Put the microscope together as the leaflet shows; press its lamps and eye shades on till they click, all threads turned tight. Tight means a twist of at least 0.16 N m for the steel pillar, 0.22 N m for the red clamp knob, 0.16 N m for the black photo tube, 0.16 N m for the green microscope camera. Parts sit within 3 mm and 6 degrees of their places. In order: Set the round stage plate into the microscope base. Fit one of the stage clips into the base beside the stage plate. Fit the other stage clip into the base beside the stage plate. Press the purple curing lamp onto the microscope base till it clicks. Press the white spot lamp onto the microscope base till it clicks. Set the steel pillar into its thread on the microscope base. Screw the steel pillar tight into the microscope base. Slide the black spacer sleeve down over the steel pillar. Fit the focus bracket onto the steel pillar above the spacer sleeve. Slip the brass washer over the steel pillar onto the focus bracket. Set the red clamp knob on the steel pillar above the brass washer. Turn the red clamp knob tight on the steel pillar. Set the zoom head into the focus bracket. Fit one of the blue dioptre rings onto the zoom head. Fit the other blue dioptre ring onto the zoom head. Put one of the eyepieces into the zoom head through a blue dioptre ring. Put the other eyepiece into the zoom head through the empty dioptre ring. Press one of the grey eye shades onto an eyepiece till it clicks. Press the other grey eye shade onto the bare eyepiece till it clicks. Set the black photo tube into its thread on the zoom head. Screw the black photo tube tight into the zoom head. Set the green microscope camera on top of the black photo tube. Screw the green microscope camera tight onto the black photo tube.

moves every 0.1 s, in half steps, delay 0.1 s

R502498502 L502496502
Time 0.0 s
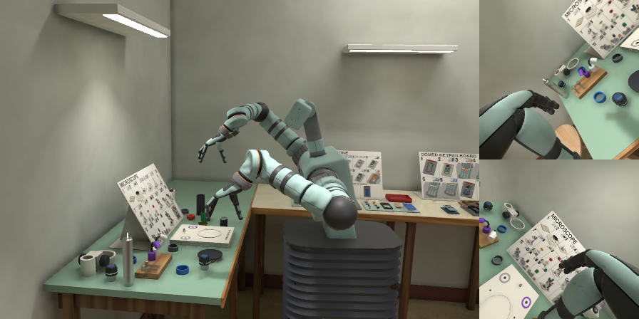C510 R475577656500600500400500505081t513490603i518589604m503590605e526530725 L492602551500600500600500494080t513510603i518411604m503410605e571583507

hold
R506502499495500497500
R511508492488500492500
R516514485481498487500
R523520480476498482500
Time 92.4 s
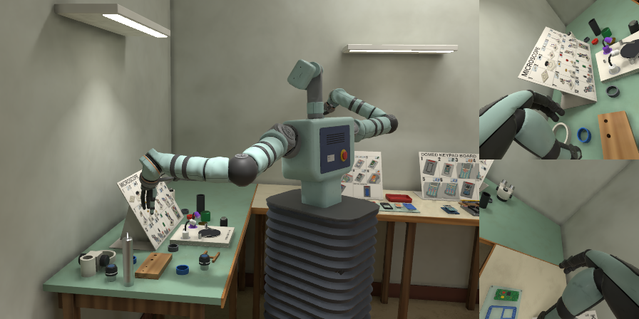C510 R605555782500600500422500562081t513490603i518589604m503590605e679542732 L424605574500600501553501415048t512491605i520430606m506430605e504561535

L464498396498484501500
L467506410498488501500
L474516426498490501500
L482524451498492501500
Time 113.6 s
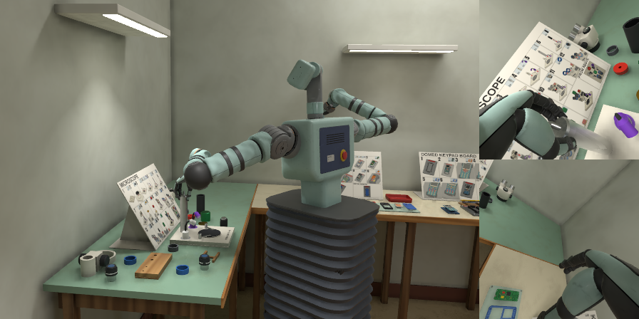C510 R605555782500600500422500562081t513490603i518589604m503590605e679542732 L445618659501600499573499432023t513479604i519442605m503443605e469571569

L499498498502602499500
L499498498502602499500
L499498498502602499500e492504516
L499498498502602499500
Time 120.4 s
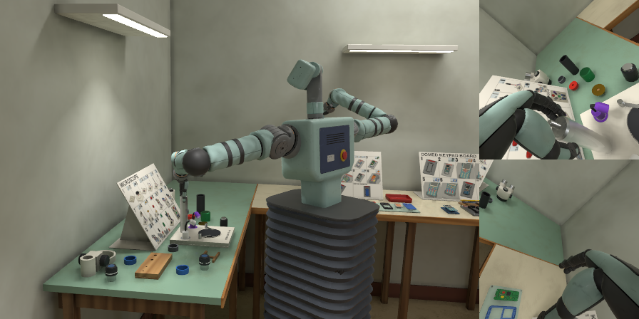C510 R605555782500600500422500562081t513490603i518589604m503590605e679542732 L445618659501600498539498408039t512487604i520435605m506435605e468563567

L500494500502398504500
L500494500501398502500
L500496500501398502500t500497500i500503500m500503500
L501496497499398503500t500495500i500505500m500505500
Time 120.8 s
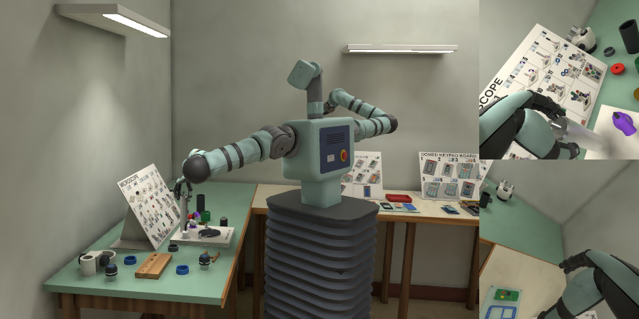C510 R605555782500600500422500562081t513490603i518589604m503590605e679542732 L445618658502600500593498462038t513486604i520436605m506435605e467572574

L502494499499406503500i500505500
L501494502499442503500t500496500i500505500m500505500
L500496500497480503500t500497500i500505500m500505500
Lt500497500i500505500m500505500
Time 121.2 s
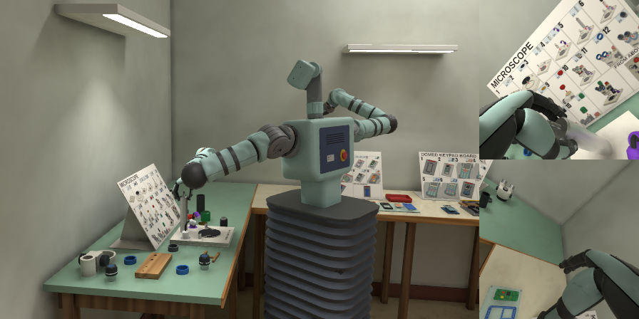C510 R605555782500600500422500562081t513490603i518589604m503590605e679542732 L445618659500600500600500506028t512482604i520442606m506441605e464577585

Lt501495499i499503499m499503499
Lt502480495i498510497m499509497
Lt504467487i498517494m499515493
L501498497500522500500t504463484i498519493m499517492
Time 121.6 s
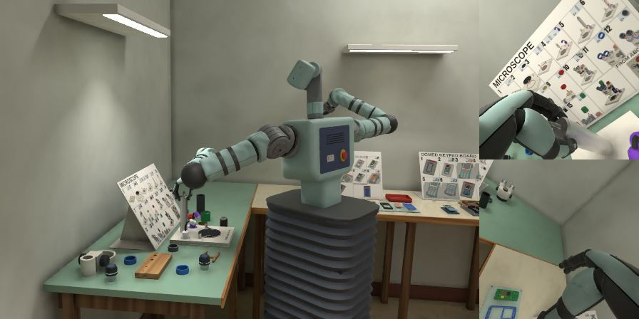C510 R605555782500600500422500562081t513490603i518589604m503590605e679542732 L445618659500600500600500506024t513480604i520443605m505443605e464577585

L501498497502564499500t504463483i497521493m499519492
L501498497502594499500
L501498497500602500500
L499498498502604499500i497521492m501518491
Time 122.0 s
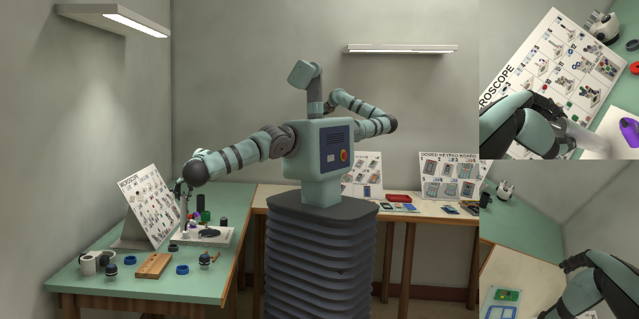C510 R605555782500600500422500562081t513490603i518589604m503590605e679542732 L445618659500600499585499448023t513479604i520443606m504444605e467571572

L501500497502604499500
L501498497502604499500
L501498497502602499500e497476497
L499498498502600499500
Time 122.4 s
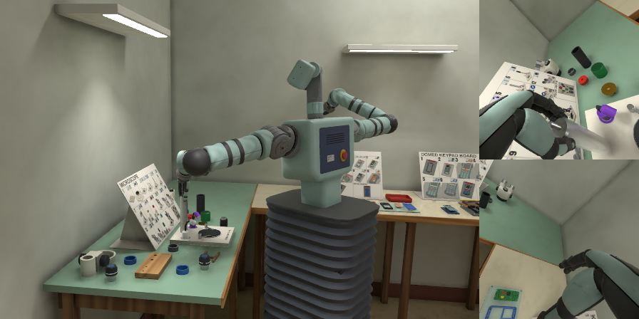C510 R605555782500600500422500562081t513490603i518589604m503590605e679542732 L445618659500600499523499403023t511479604i520443605m507443605e468562567

L499498498502602499500
L500498500502604499500
L502498499501604497500
L502498499499602498500
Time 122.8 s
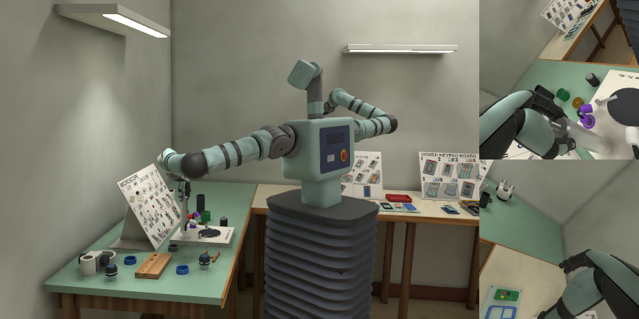C510 R605555782500600500422500562081t513490603i518589604m503590605e679542732 L445618659500600500447500415023t511479604i520443605m507443605e464568577

L502498499500602500500
L502498499500604500500t503480494i499511497m498510496
L502498499500604500500t500499500i500500501m500501500
L502498499500578500500t500501500i500499500m500499500
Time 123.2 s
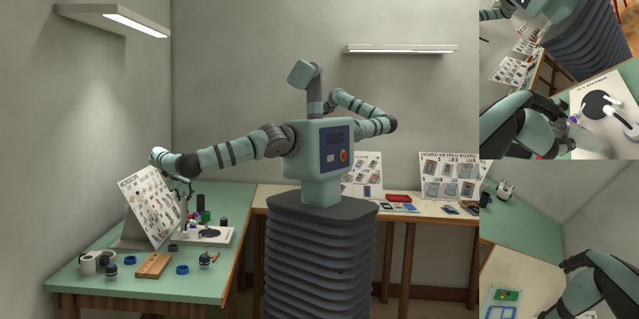C510 R605555782500600500422500562081t513490603i518589604m503590605e679542732 L445618659501600500403501477025t512480604i521443606m506443605e459569595

Lt499501500i499498500m501498500
L502498499498504501500t499501499i499498499m501498499
L501498497498496501500t499502500i500497500m501497500
L501498497500488500500t500506500i500493500m500493500
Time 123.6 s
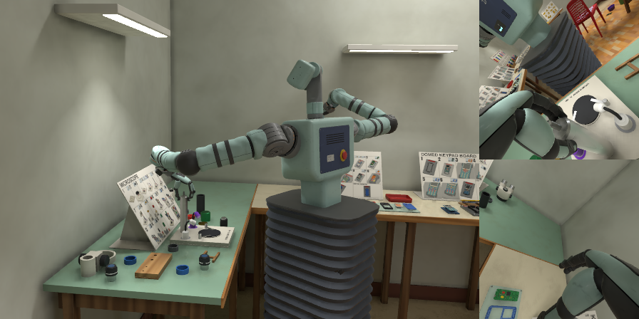C510 R605555782500600500422500562081t513490603i518589604m503590605e679542732 L445618659500600500401500490030t511483604i520440605m507440605e458569598

L501496497500476500500t501506500i500495500m499495500
L501496497501468502500t501503500
L502498499500466500500t501500500m499499500
L499498498500466500500
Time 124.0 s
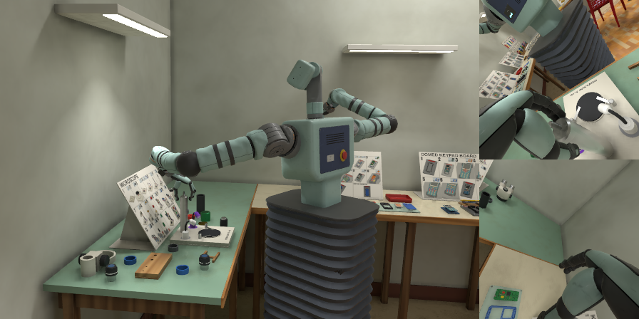C510 R605555782500600500422500562081t513490603i518589604m503590605e679542732 L445618659500600499405500468040t512488604i520435606m506435605e459569593

L499498498502468499500
L501498497502452499500
L501498497500424500500
L500496496500406500500
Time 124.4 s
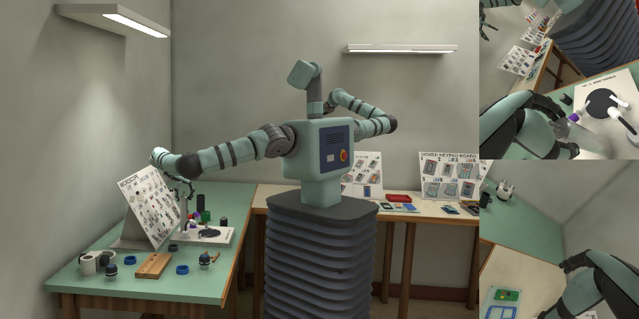C510 R605555782500600500422500562081t513490603i518589604m503590605e679542732 L445618659500600499426500433039t512487604i520435606m506435605e462569584

L500496496501400502500
L499498498501400502500
L499498498503400501500
L502498499502400499500e516470461
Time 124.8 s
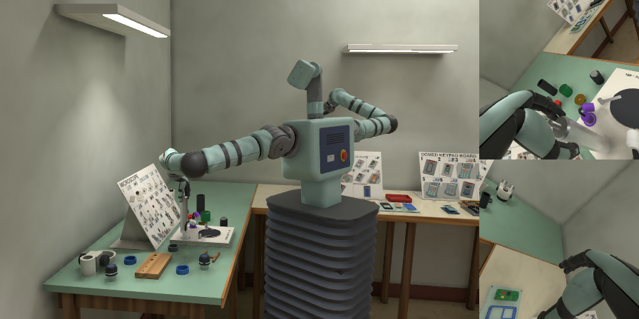C510 R605555782500600500422500562081t513490603i518589604m503590605e679542732 L445618659500600499493499400039t512487604i520435606m506435605e467563569

L504498498502400499500
L504498498501400502500
L502496499501400502500
L499494498501398502500
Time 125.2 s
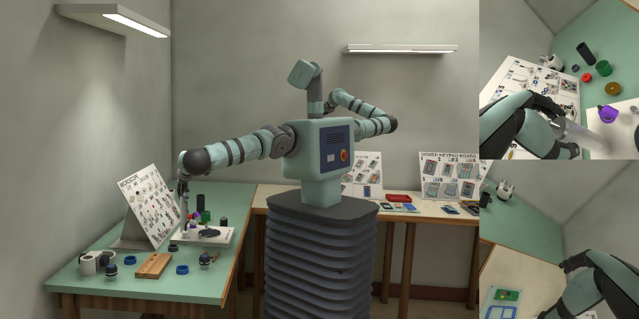C510 R605555782500600500422500562081t513490603i518589604m503590605e679542732 L445618659502600499571498430039t512487604i520435606m506435605e468564568

L499496498501398502500
L500496500499398503500t500495500i500505500m500505500
L502496499497398503500
L500496500497422503500t500495500i500506500
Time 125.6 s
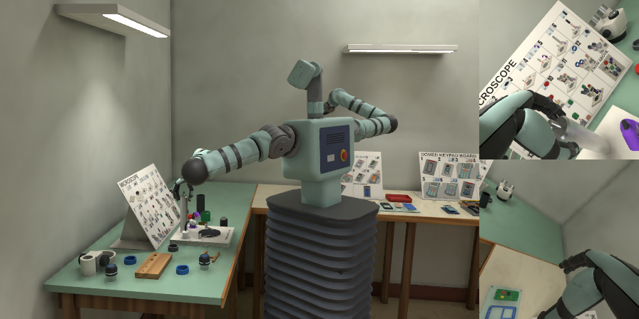C510 R605555782500600500422500562081t513490603i518589604m503590605e679542732 L445618658501600501600499491033t512484604i520439606m506438605e465574581

L500496500497464503500t500496500i500506500m500505500
Lt500499500i500506500
Lt500501500i500501500m500505500
L501496497t501493499i499505499m499503499
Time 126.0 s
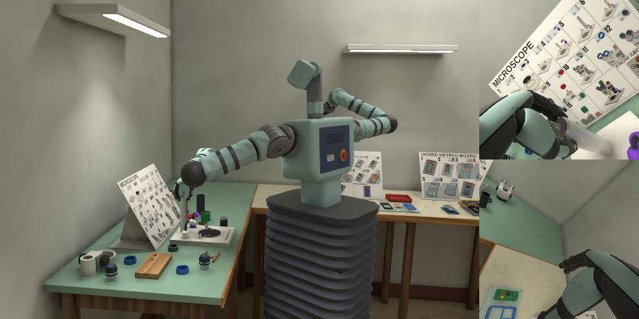C510 R605555782500600500422500562081t513490603i518589604m503590605e679542732 L445618659500600500600500507028t512483604i520442606m506442605e464576585

Lt502477493i498512496m499509496
L501498497500524500500t504465486i497519493m499515493
L501498497502568499500t505463483i497521492m499517492
L501498497502598499500t504463483i497522492m499517493
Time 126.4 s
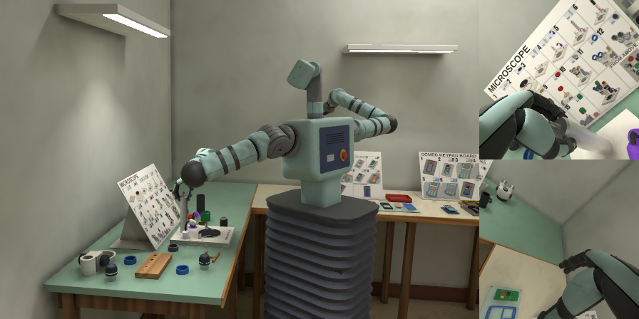C510 R605555782500600500422500562081t513490603i518589604m503590605e679542732 L445618659501600500596499473023t513479604i519443605m504443604e465574579

L501498497500608500500
L501498497500608500500
L501498497502608499500m501517492
L501498497502608499500
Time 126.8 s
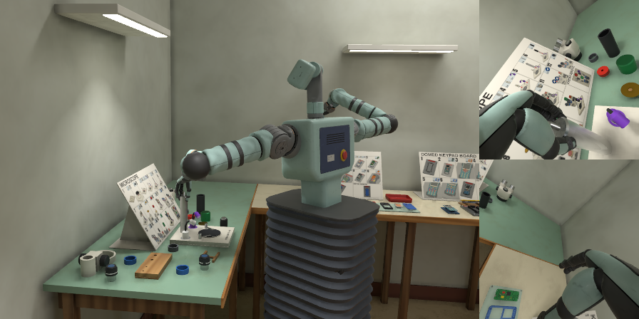C510 R605555782500600500422500562081t513490603i518589604m503590605e679542732 L445618659500600498545498411023t513479604i518443606m504443605e468563567

L499498498502604499500
L499496498502590499500
L500496500504570498500
L500496500502556499500
